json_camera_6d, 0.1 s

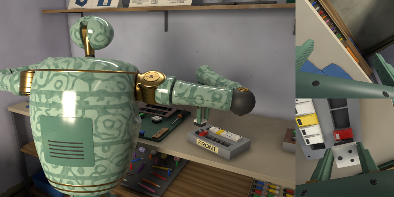R 255 97 1220, 0 95 32, -73 22 -65, 43. L -502 26 1448, 2 95 31, -98 8 -18, 110. Base. Camera 595, -2 -95 -31
{"right": {"position": [0.255, 0.097, 1.220], "rotation": [0.682, 0.235, -0.692, -0.731, 0.222, -0.645], "gripper": 0.043}, "left": {"position": [-0.502, 0.026, 1.448], "rotation": [0.198, 0.298, -0.934, -0.980, 0.080, -0.183], "gripper": 0.110}, "base": [0.000, 0.000, 0.000]}

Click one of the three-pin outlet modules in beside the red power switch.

{"right": {"position": [0.284, 0.115, 1.192], "rotation": [0.643, 0.228, -0.731, -0.766, 0.214, -0.607], "gripper": 0.034}, "left": {"position": [-0.502, 0.026, 1.448], "rotation": [0.198, 0.298, -0.934, -0.980, 0.079, -0.183], "gripper": 0.110}, "base": [0.000, 0.000, 0.000]}
